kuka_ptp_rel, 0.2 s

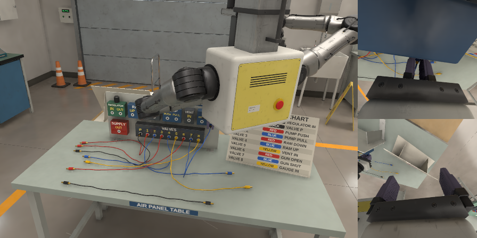R joints 8 114 8 127 119 -88 37, 326 -402 526, 0 0 -100, 0 -100 0, 94. L joints 57 13 -89 120 53 -98 69, 312 -44 196, 9 -5 -99, -57 -82 0, 13. Torso joints 523. Base. Camera -764 652 828, 82 -39 -43, -42 -91 3

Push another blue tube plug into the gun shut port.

L: PTP_REL {A1 0.03, A2 -0.05, A3 0.08, A4 -0.11, A5 0.05, A6 -0.01, A7 -0.08}
L: GRIP(0.0)
